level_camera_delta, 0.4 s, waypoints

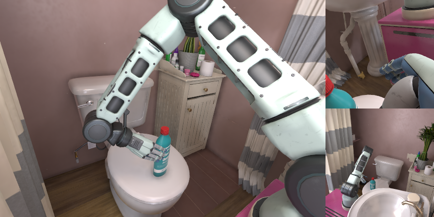R 0 387 498, 39 62 68, 83 8 -55, 81, tips 13 -11 103, 18 89 104, 3 89 105, -11 90 102, -23 87 86. Camera 603, 4 43 90, 100 -9 0

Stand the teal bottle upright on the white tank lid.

R502524504511471484500t500501500i500500500m500500500r500500500l500501500
